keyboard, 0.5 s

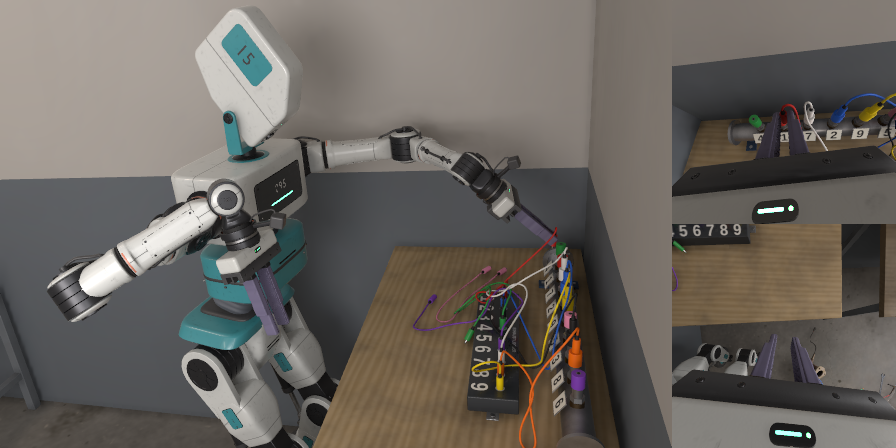R -180 610 1003, 22 97 -11, -44 0 -90, 27. L 438 653 1344, 71 69 -13, -18 1 -98, 13. Base. Camera 1659, -4 39 92, 99 11 0

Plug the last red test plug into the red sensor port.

L> d20 f12 w3 k1 q8 l6 x13
